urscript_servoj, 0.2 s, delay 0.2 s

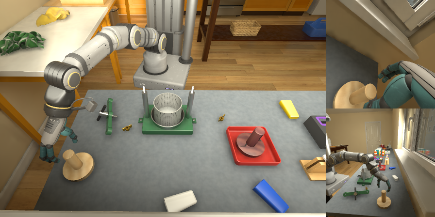R joints 9 54 5 36 -8 53 7, 703 -81 126, 0 0 -100, 98 -21 0, 56, tips 13 5 105, 18 73 105, 4 74 105. Torso joints 432. Base. Camera 868 257 576, -65 -17 -74, -25 97 0
servoj([0.1608, 0.9425, 0.0801, 0.6307, -0.1386, 0.9267, 0.1249])
rq_move(78)
set_thumb([0.013, 0.005, 0.105])
set_index([0.018, 0.073, 0.105])
set_middle([0.004, 0.074, 0.105])
set_torso([0.432])
set_base([0.000, 0.000, 0.0000])

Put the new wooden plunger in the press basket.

servoj([0.1531, 0.9421, 0.0676, 0.7187, -0.1455, 0.8406, 0.1519])
rq_move(110)
set_thumb([0.013, 0.010, 0.105])
set_index([0.018, 0.068, 0.105])
set_middle([0.004, 0.069, 0.105])
set_base([0.000, 0.000, 0.0001])
